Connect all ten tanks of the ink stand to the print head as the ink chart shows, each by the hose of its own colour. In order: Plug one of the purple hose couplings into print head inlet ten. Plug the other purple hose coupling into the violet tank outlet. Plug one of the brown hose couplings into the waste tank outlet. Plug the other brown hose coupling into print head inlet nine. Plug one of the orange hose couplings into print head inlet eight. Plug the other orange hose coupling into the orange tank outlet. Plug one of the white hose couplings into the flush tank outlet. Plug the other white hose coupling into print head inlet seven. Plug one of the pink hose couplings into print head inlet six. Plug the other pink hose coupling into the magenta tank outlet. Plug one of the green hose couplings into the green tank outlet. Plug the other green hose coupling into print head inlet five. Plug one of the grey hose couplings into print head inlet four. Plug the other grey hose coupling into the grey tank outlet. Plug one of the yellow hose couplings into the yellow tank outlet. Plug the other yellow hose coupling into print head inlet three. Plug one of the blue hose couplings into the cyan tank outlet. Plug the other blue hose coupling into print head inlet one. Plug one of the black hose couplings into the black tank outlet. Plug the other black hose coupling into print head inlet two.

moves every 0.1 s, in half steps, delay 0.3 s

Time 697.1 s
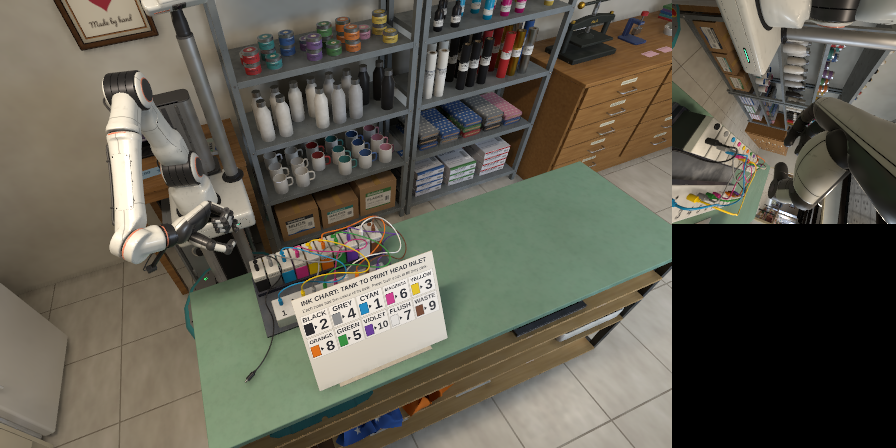C547 R412709438585552505496498600018t524539654i524594657m509562605r486558594l470556585e353614488

R465502427486482515500
R466506414479476522500
R471510409473470525500
R477514411472466527500
R485518418470468529500
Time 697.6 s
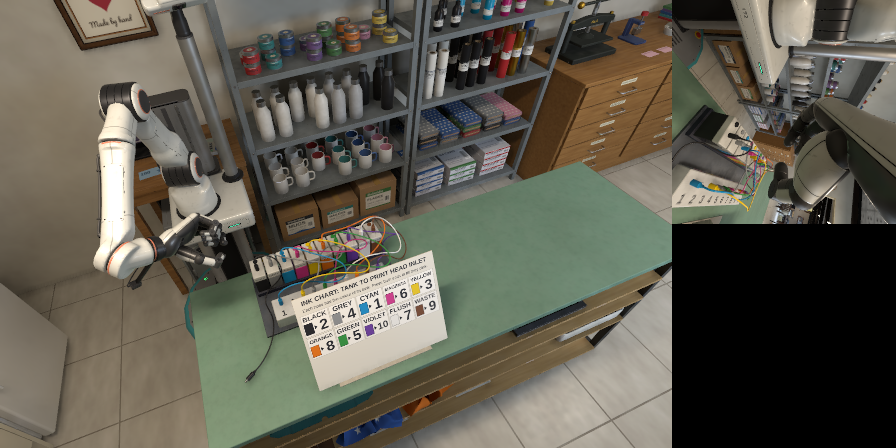C547 R405710424581559509486504599018t524539654i524594657m509562605r486558594l470556585e353617479

R494524426469468531500
R501528430469468528500
R508532434469468528500
R510534438468468529500
R515536441468468529500
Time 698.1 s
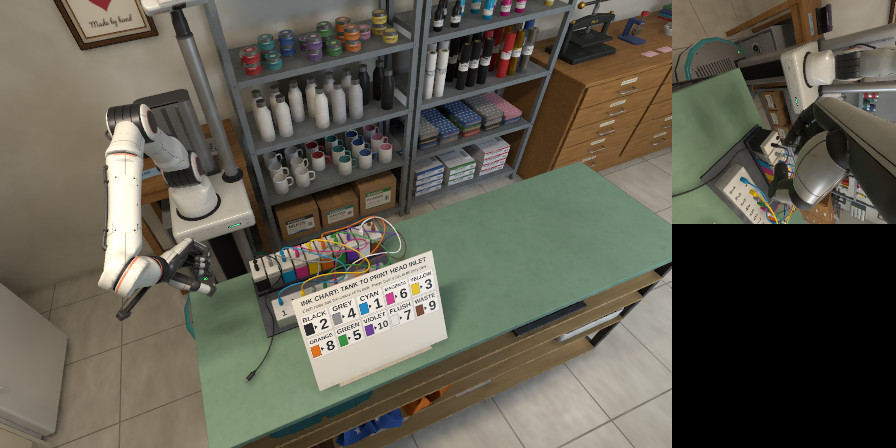C547 R399716402559579514453520586018t524539654i524594657m509562605r486558594l470556585e360625465

R518538441469468528500
R520542442470466529500
R520546442469466528500
R523552439468466529500
R523558439469468528500
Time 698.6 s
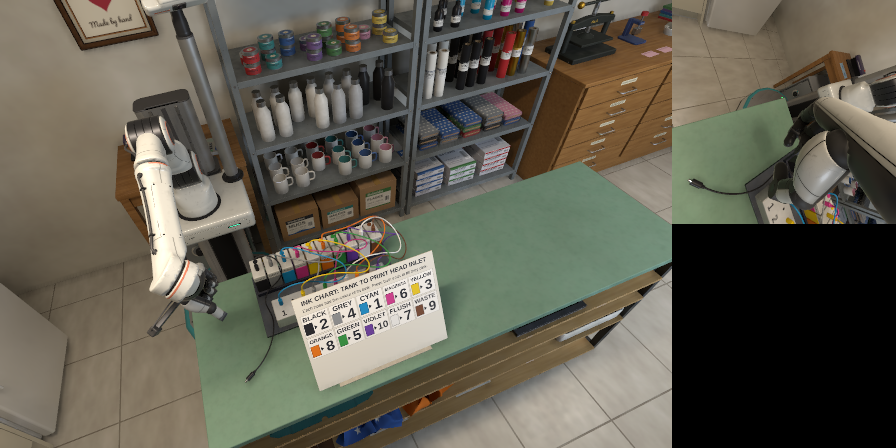C547 R401728384534594507424523560018t524539654i524594657m509562605r486558594l470556585e371631459

R527572441470468526500
R528584447471470524500
R529586461479480515500
R525582478489490507500
R520566491492496502500
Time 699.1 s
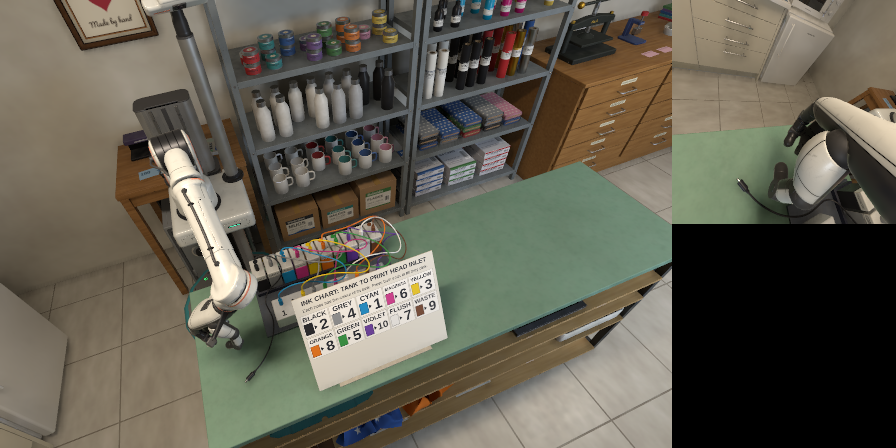C547 R406745367509599489405512528018t524539654i524594657m509562605r486558594l470556585e383640455

R515550498496498500500
R509528501
R502508501
hold
hold
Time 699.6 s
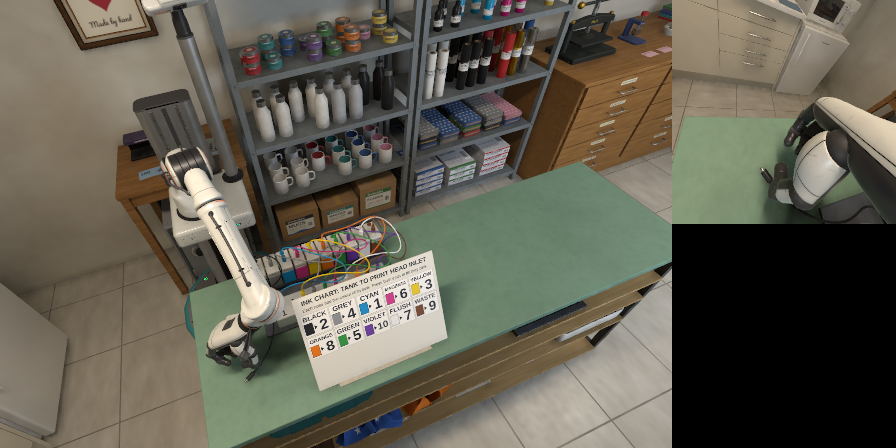C547 R412764362504598482402508520018t524539654i524594657m509562605r486558594l470556585e391651450

hold
hold
R497498501
hold
hold
R497498501
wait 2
R506498501499518497500t501505500i501494499
R516500501500536496500
R522506499500544496500
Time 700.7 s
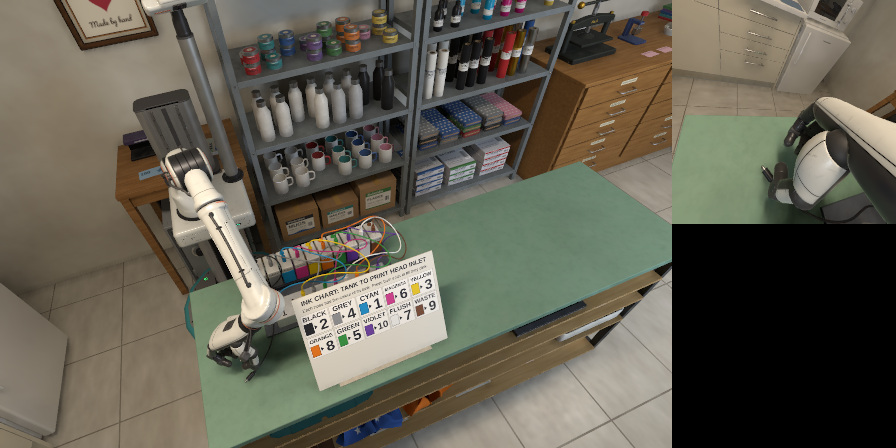C547 R412764362505598482402509520018t524539654i524594657m509562605r486558594l470556585e392652450

R521512501500546496500i500498500
R519520500500544496500t500501500
R514526499501538494500t500501500
R510534499500526496500t500499500i500498500r500500499
R504538500499516497500t500503498i501494498m500500497r500500497l500500497
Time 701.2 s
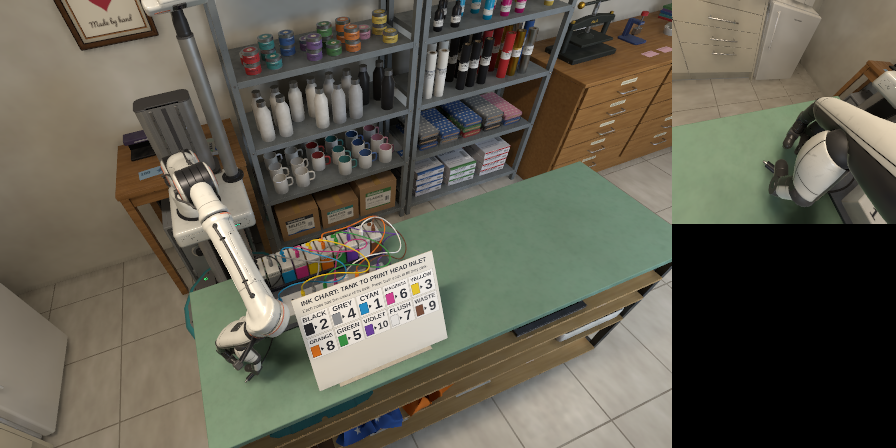C547 R416765362501598480413511548010t525544654i525589656m509562605r486558594l470556585e394662445

R502540501t500501500i500499500m499500500r500499500l501500500
R500536500m500500501l500500501
R499526502i499503501m500500502r500500502
R499516502
R497506501
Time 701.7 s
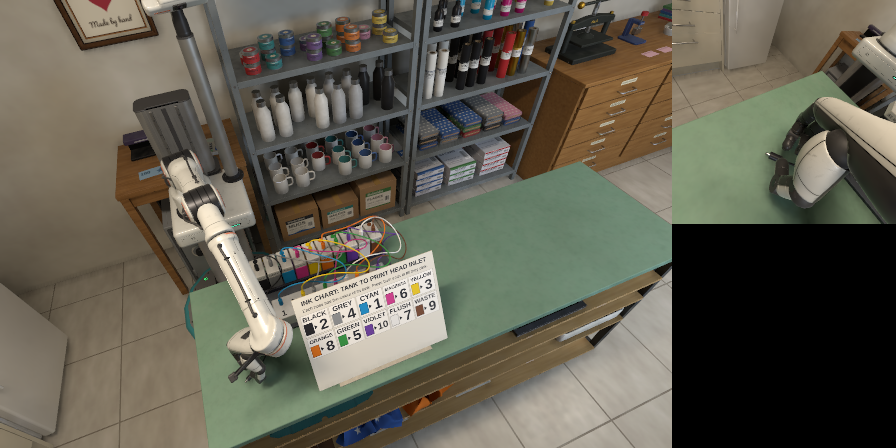C547 R419775362499598481426512567006t525546653i526585655m509562603r486557592l470556583e396676440

R497502501501500498500
hold
hold
Rt499503500i500497500
R499500502t500505500i501495500
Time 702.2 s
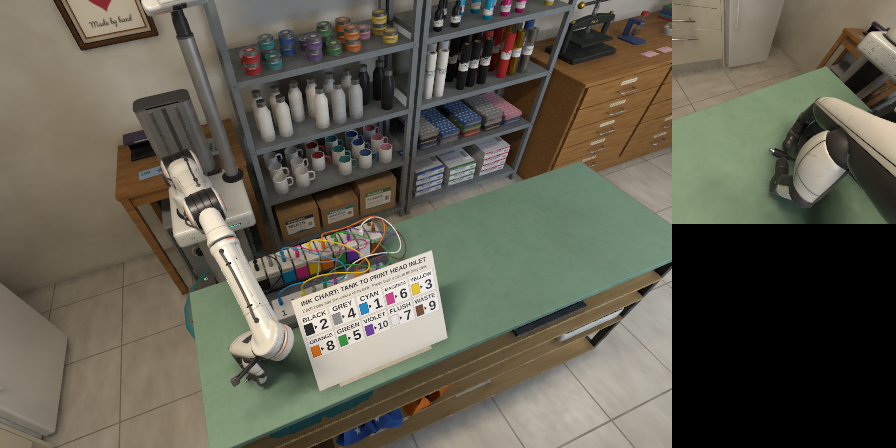C547 R419779362500598481426513566008t525546654i525588656m509562605r486557594l470556585e396679439

Rt500505500
R498502503i500495500
Rt500502500i500495500
Rt499502500i500495500
Rt500502499i501497498r500500499l501500499
R497498501t501511494i502489493m500500497r500500496l501500497
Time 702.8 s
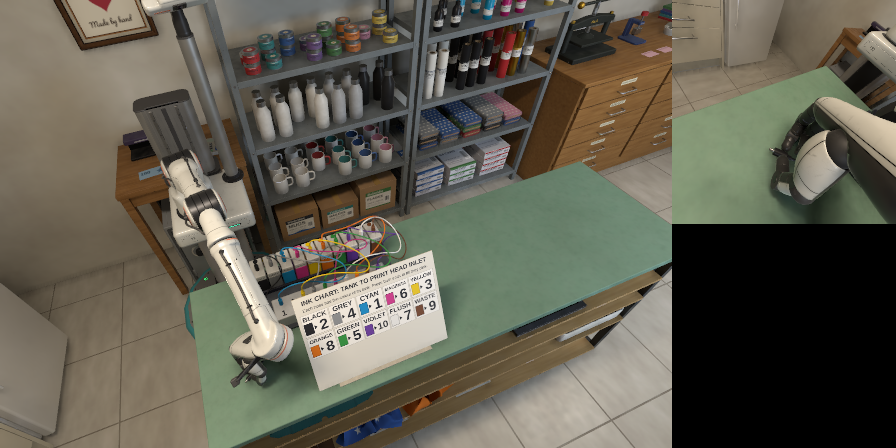C547 R419780362500598481426513566000t525551654i526583657m509561605r486557594l470556585e396679439

Rt503519489i504482488m500499495l501500496
Rt503520489i504481488r500500496
Rt503522489i505479487m500500495r500500496l501501496
Ri505478487m500500495r500500496
Rr500500496l501501497
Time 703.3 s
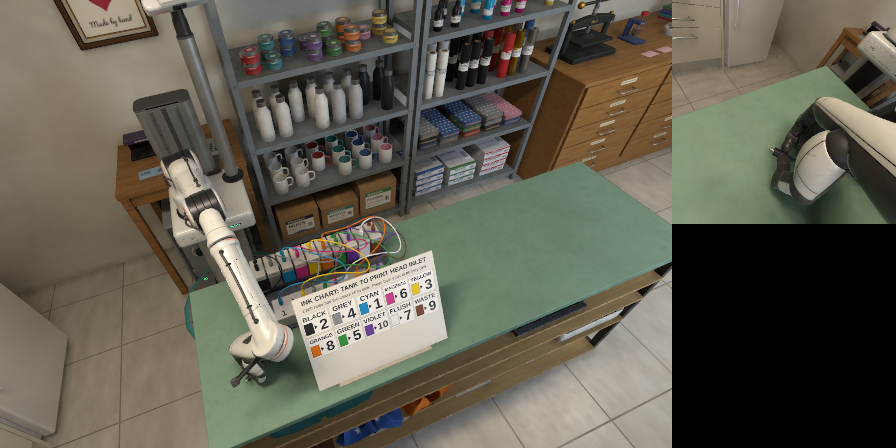C547 R419780362500598481426513566000t525552654i526580656m509561603r486557591l470556582e396679439

Rt503522488m500500496r500501496l500501497
R499496502i505478486m500500496r500501496l500501497
R497482501
R496462500m500501496r499501497l500501497
R492438498
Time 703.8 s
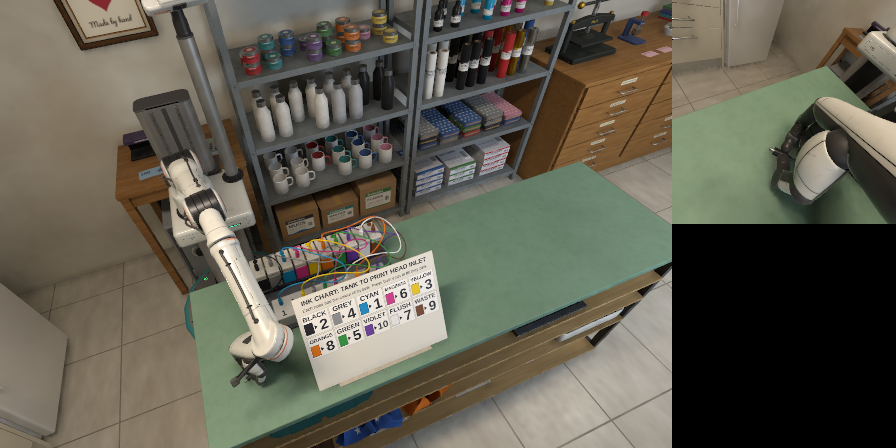C547 R419780362500598481426513566000t525553654i526580657m509561596r486557585l470557577e396679439

R492422498
R490402496m500502498r500502498l500501498
R491388499
R491380506499502497500
R492380516500506496500r499502499
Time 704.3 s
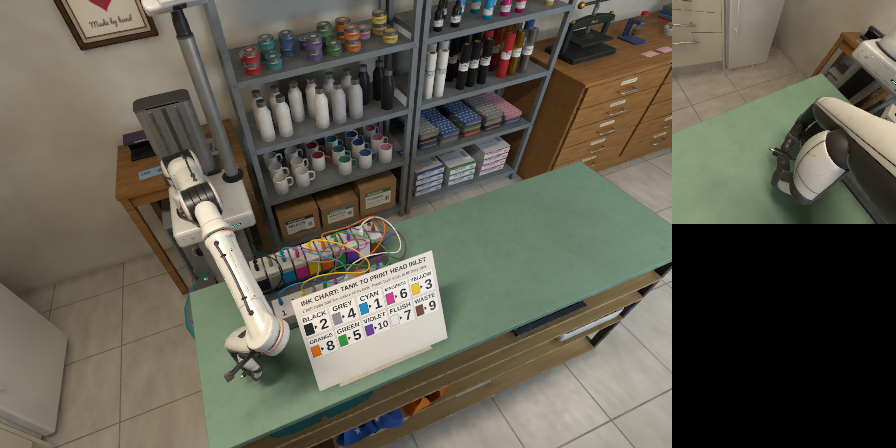C547 R418768361500598481426513566000t525553654i526580657m509562590r486558581l469559573e394673440

R493378524500510488500
R493382531501514479500
R494384541501518475500
R495386546502522471500
R496388549504522467500
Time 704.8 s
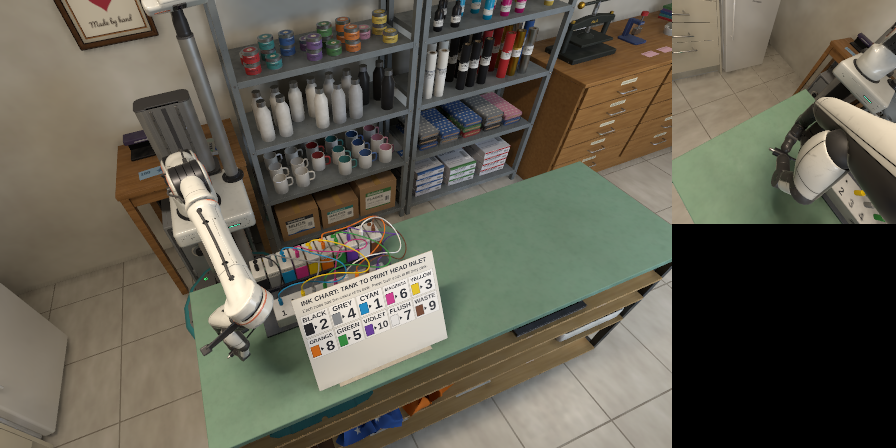C547 R417737363505598480429517569000t525553654i526580657m509564589r486561579l469560572e389656446

R497388550506522464500
R501392555509522463500
R507394561511522462500
R519406568513520463500
R531416575516518463500
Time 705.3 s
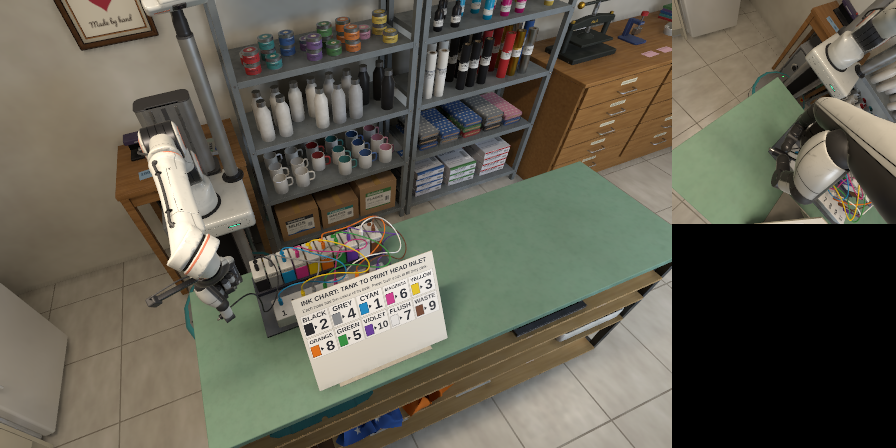C547 R418706374528593478451534580000t525553654i526580657m509564589r485561579l469560572e376633459

R543432583519514465500
R551446588524510465500
R562460590527506467500
R566470590528502470500
R573480587530498474500
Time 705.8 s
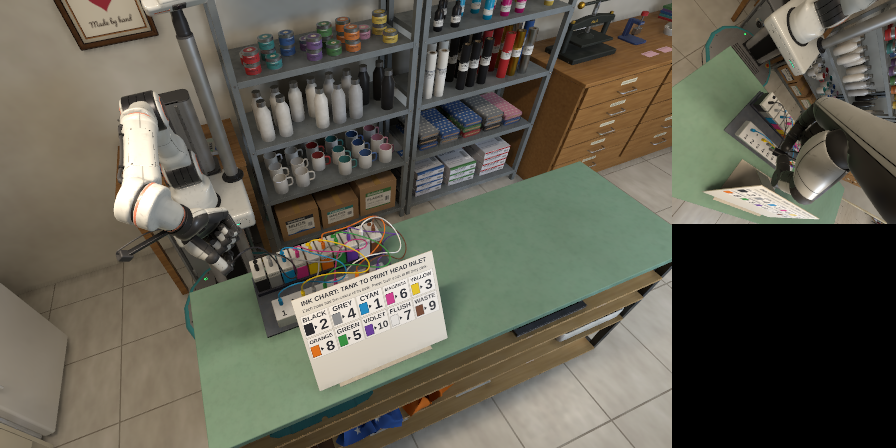C547 R426682393554582480479536591000t525553654i526580657m509564589r485561579l469560572e366621474

R581488583531496477500
R590500574531494479500
R594508569529492483500
R599518561522490488500
R602526556515490491500
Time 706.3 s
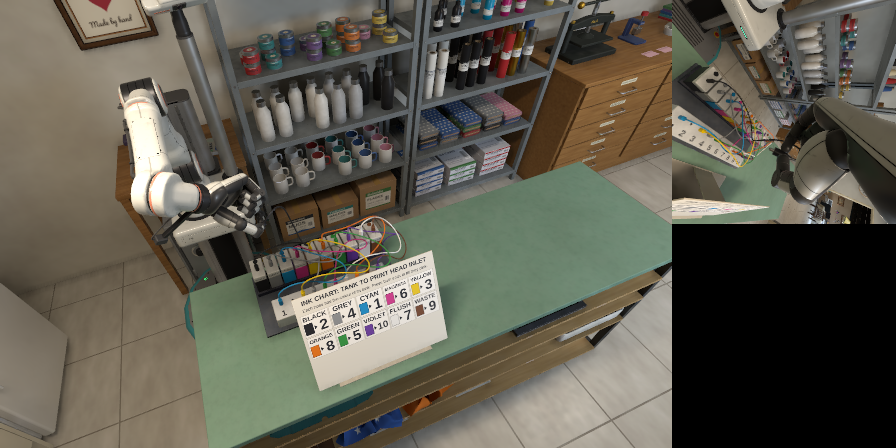C547 R446674417572570497488516598000t525553654i526580657m509564589r485561579l469560572e365617481

R605532555
R596538550
R562554533
R518570509
R461566479
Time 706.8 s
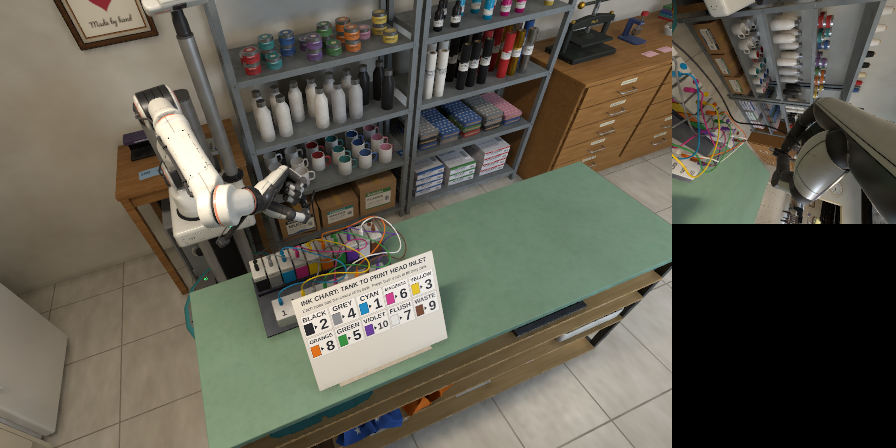C547 R474679434577563514482500598000t525553654i526580657m509564589r485561579l469560572e375621477

R419556457
R401554446
R408564448
R422576452
R431588453501498503500
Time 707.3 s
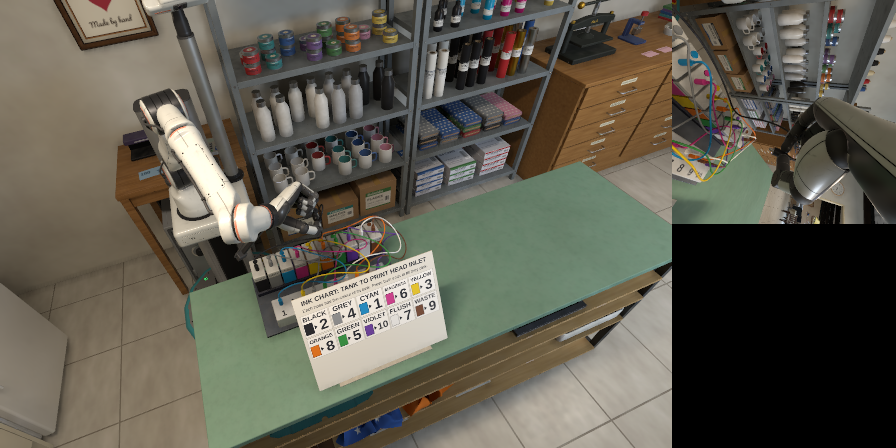C547 R474695433577562514482501598000t525553654i526580657m509564589r485561579l469560572e377623475

R444598458
R457606467
R472602480
R485590491
R492572498
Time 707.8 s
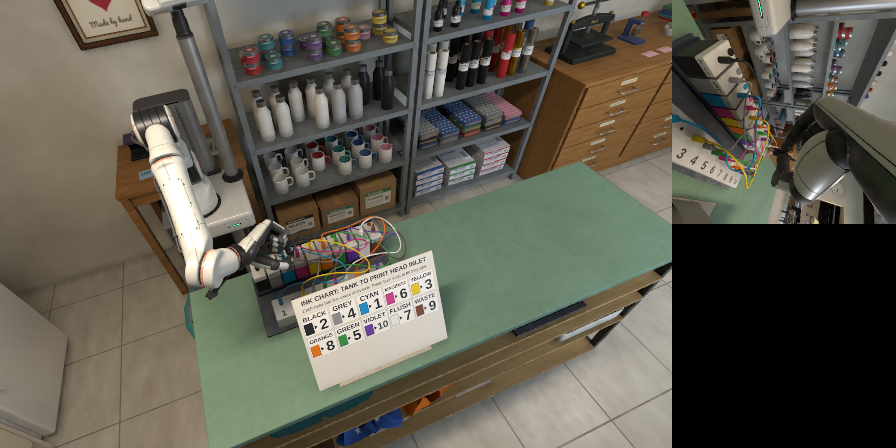C547 R454716420578561515481500598000t525553654i526580657m509564589r485561579l469560572e374629464

R496552500
R497526501
hold
R496498502
hold
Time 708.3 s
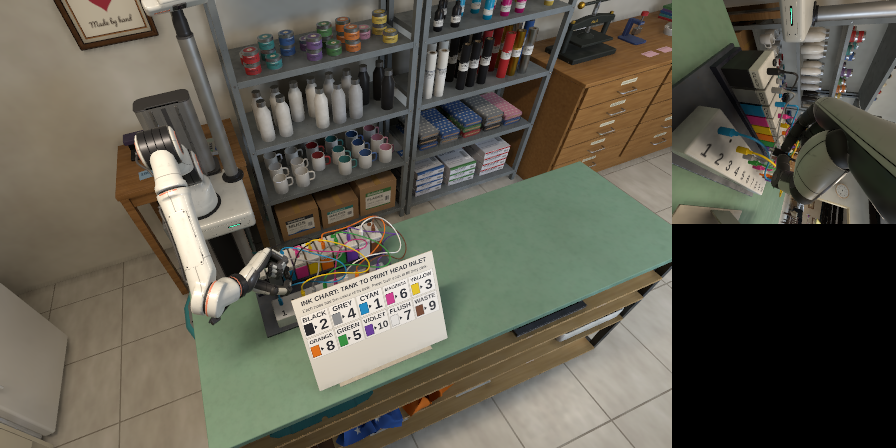C547 R450739417578561515481500598000t525553654i526580657m509564589r485561579l469560572e376637454

R498500499
R500512488501502494500
R500528481505502489500
R499542486506502483500
R499548497506502478500
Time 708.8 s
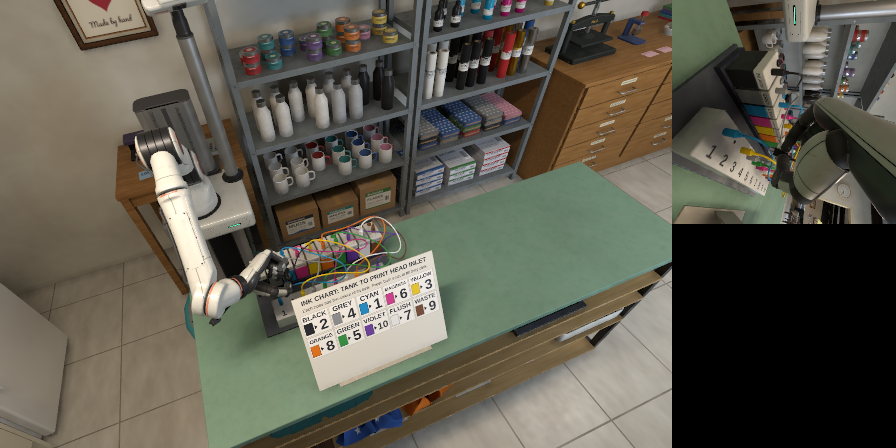C547 R450740417577562514482500598000t525553654i526580657m509564589r485561579l469560572e376637454

R496548510506502478500t503523488i505477486
R493546515507502481500
R495536516505502489500
R497526512
R498516508
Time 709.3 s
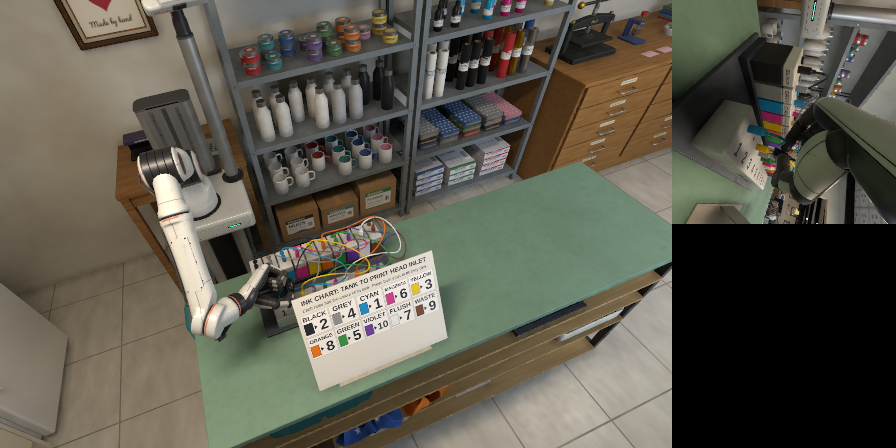C547 R451750415586548517483497598000t525553654i526580657m509564589r485561579l469560572e376648445

R498512503500500500500
R497508501
R497506501
R494504501
R493504500
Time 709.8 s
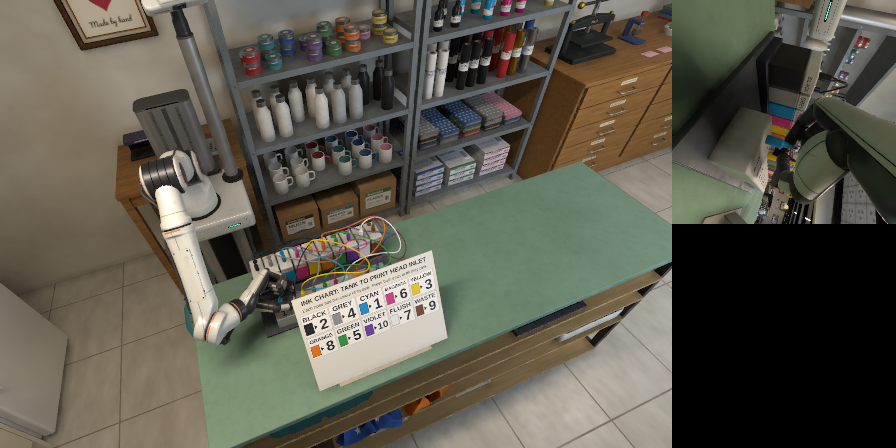C547 R451757417589543517483495599000t525553654i526580657m509564589r485561579l469560572e376652442

R489504498
R487504499t503524487i505476485
R483502497
R480502497
R485504498
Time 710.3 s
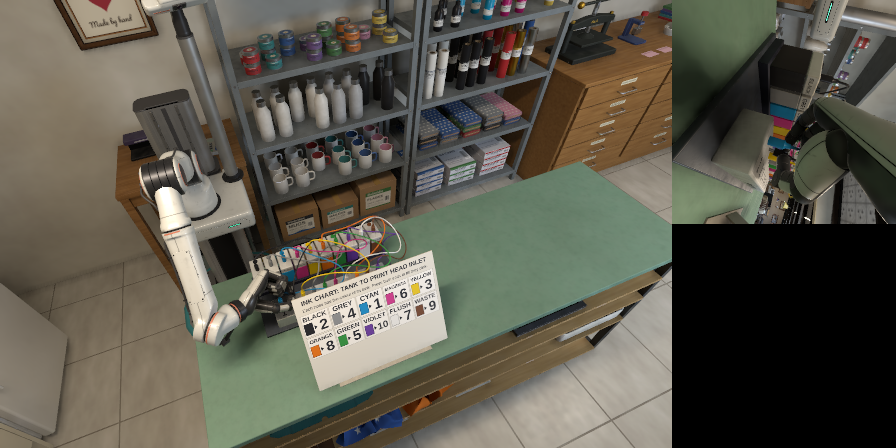C547 R450758417589543517484495599000t524553654i526580657m509564589r485561579l469560572e376653442

R493506500t504524486i505474484
hold
hold
hold
R497506498
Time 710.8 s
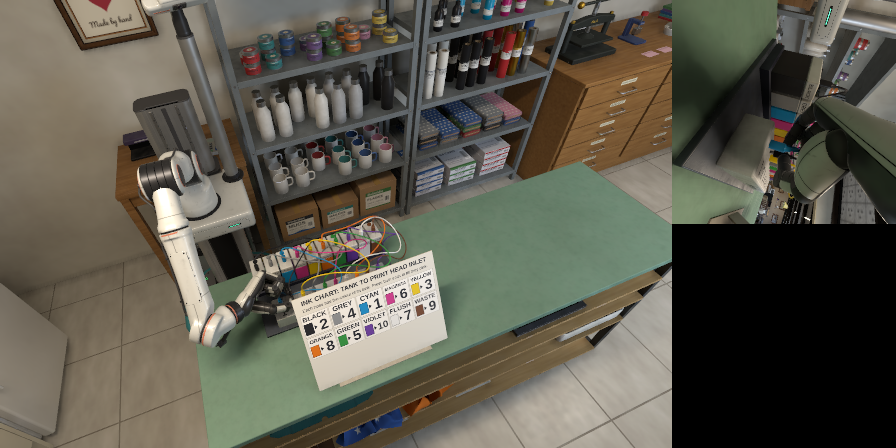C547 R448758416589543517484495599000t523554655i526580658m509564589r485561579l469560572e375653441

R497510498
R498512499
R498514499
R498514499
R497516498
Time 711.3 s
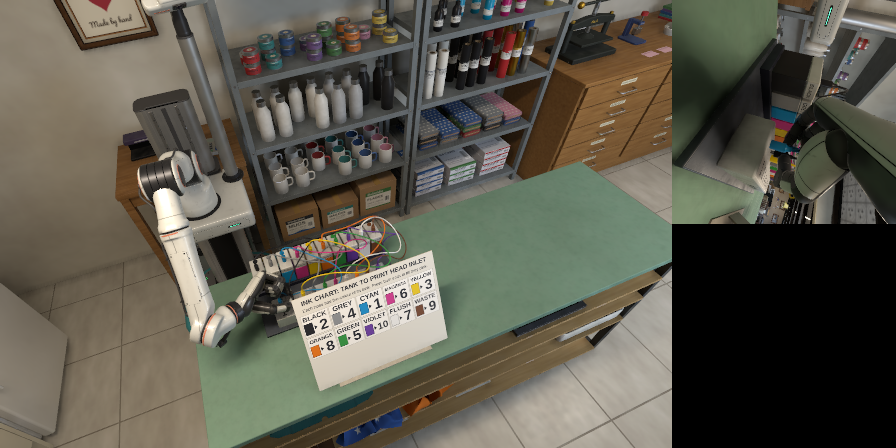C547 R448758416589543517484495599000t523554655i526580658m509564589r485561579l469560572e375653441

R498518499
R498518499
hold
hold
R498506499i505474483
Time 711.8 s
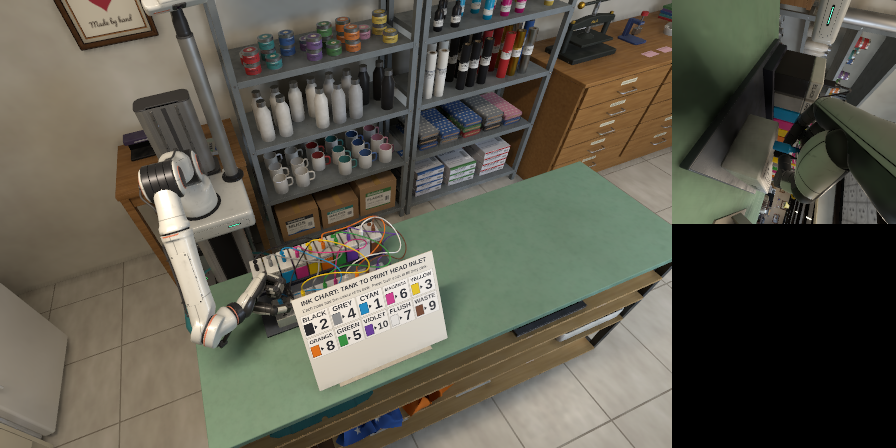C547 R448760416589543517484495599000t522554655i526580658m509564589r485561579l469560572e375654440

R497500498t504515491i503482488m500499504r500499502l501499502
R496496500t503499497i500500495m500497510r500498506l501497507
R492494498t501487502i498512498m500500511r501495510l501498508
R486486496t500485500i496514498m500498513r500497511l501497510
R480474497t499486502i496514501m499501512r500499507
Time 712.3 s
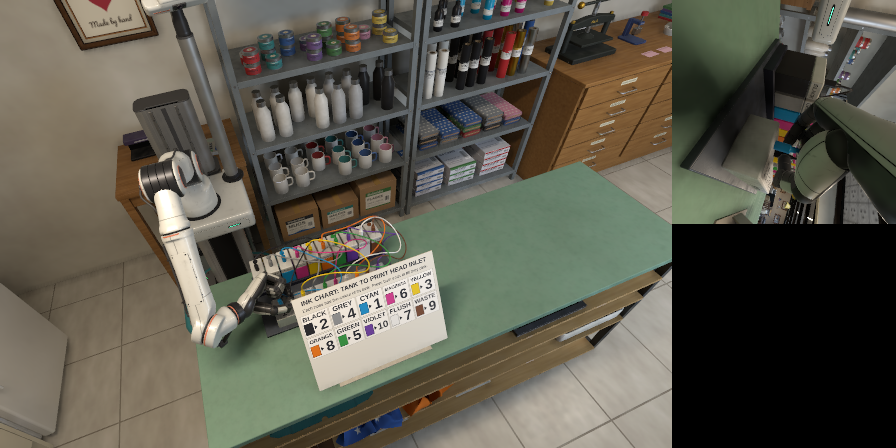C547 R448760416588544516484495599000t523554655i527580659m509564589r485561580l469559572e375654441

R481460500t500495500i497508500m499500510r500501504
R481446500t500499500r500500502
R484426499i499499500m500500499l500500501
R487408499i500496500r500500501
R488396500m500499497
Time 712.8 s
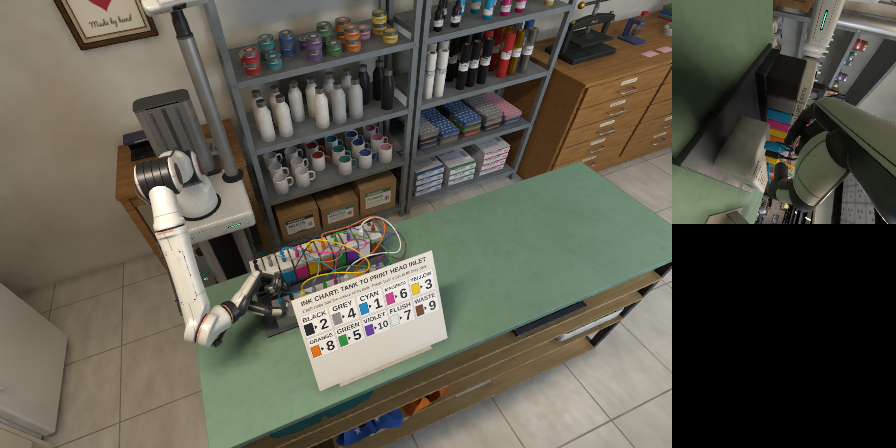C547 R445754415589543517484496599020t524539655i524597657m508562608r486557592l470555584e373650442

R491394499i500497500m500500498
R494412501501498498500m500500499
R499436502i500499500
R501466503
R500486500
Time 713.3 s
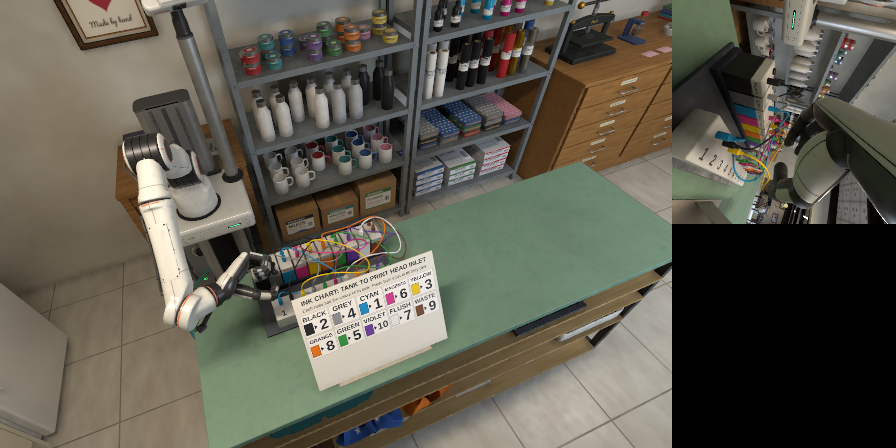C547 R441730414589543516484496599018t524539655i524595657m509561606r486557594l470555585e368637452

R499498502
hold
hold
hold
R493476503t499494500i499505500
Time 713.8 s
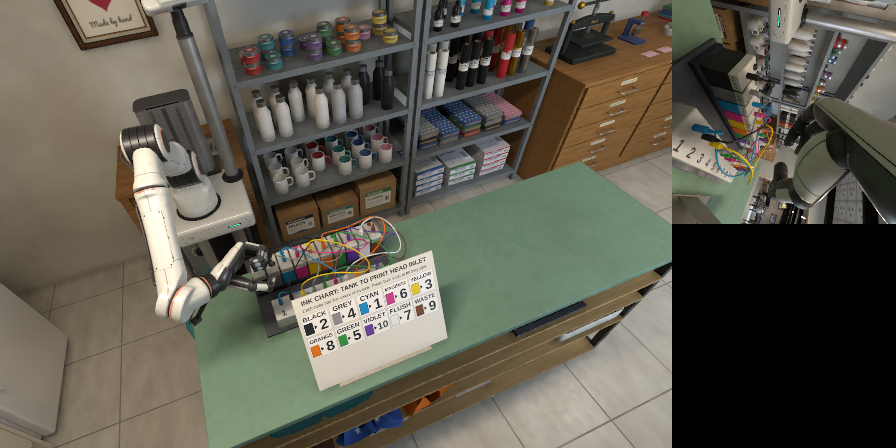C547 R441722414589543517483496599017t524539655i524594657m509562605r486557594l470555585e368634455

R488452504499500502500t499491502i499508502
R482430506498504508500
R483418508498508518500
R482408510498510527500
R484404511497512536500
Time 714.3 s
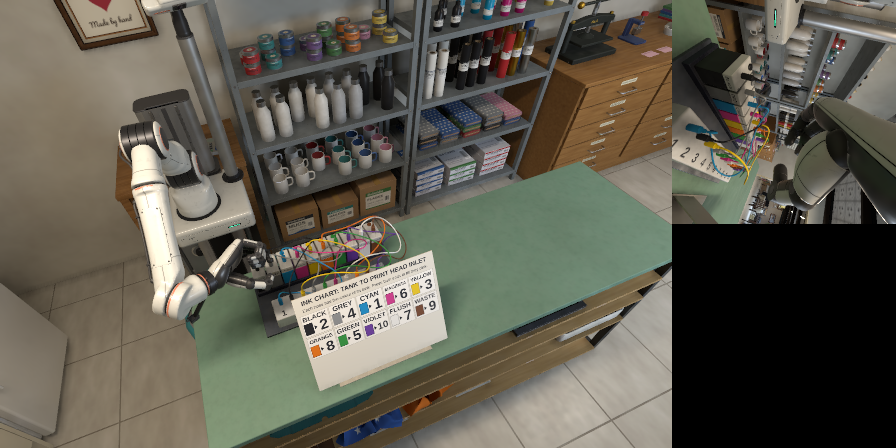C547 R440717415589543517484496599024t523535655i523598657m509562605r486557594l470555585e367632457

R484400511496516540500
R485404512495516542500
R486406510496514537500
R488410509498514534500
R486426508499510525500
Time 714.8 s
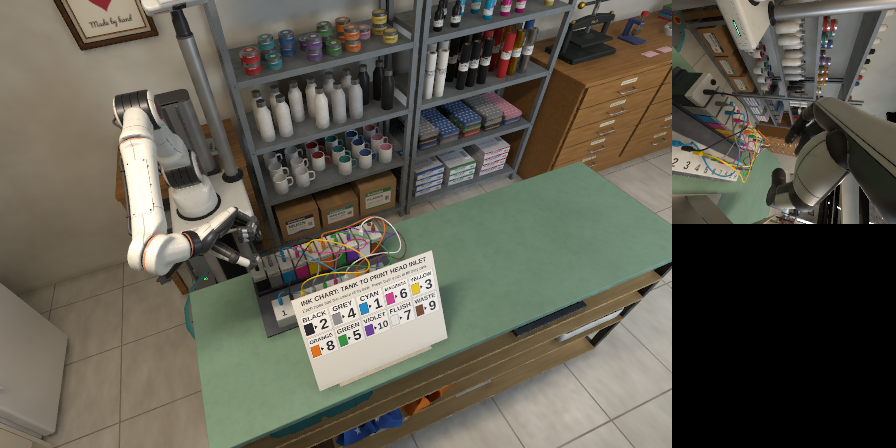C547 R435694416575566505496496600030t523530657i523602659m509562605r486557594l470555585e362619475

R490444505498506518500
R493472503
hold
hold
hold
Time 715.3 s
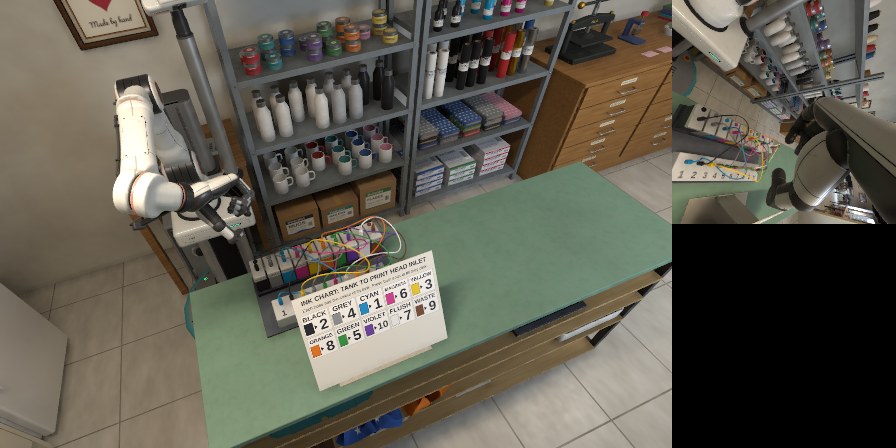C547 R430674417553584495508500600030t523530657i523602659m509562605r486557594l470555585e361616484

hold
hold
hold
hold
hold
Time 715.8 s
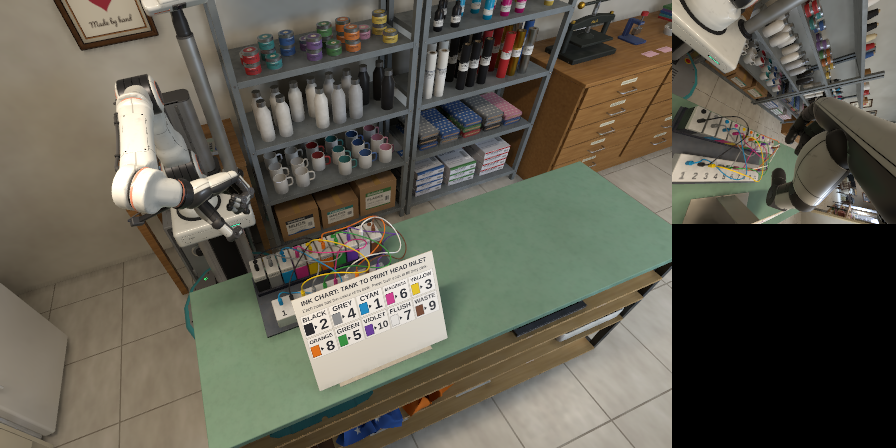C547 R430673418553585496508500600030t523530657i523602659m509562605r486557594l470555585e362616484

hold
hold
hold
hold
hold
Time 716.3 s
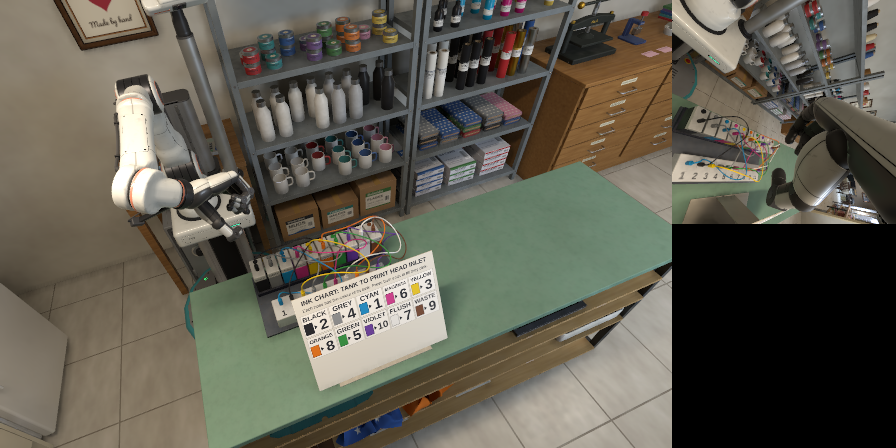C547 R430673418553585496508500600030t523530657i523602659m509562605r486557594l470555585e362616484

done
